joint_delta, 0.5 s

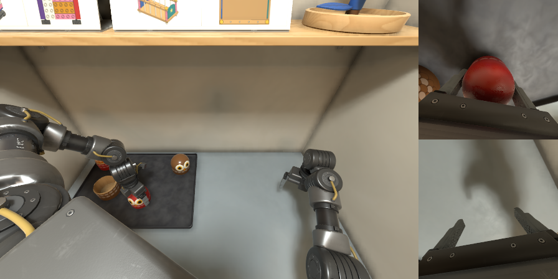R joints 37 -10 -10 70 -5 -108 18, 612 -117 102, 0 0 -100, 0 -100 0, 110. L joints 75 77 -123 112 -45 -20 112, 292 500 31, 0 0 -100, -10 -99 0, 90. Torso joints 795. Base. Head 29 43. Camera 123 40 737, 64 35 -68, 48 -88 0

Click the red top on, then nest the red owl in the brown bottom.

R500500500501500500500500 L578565551554370532516490 B500500500
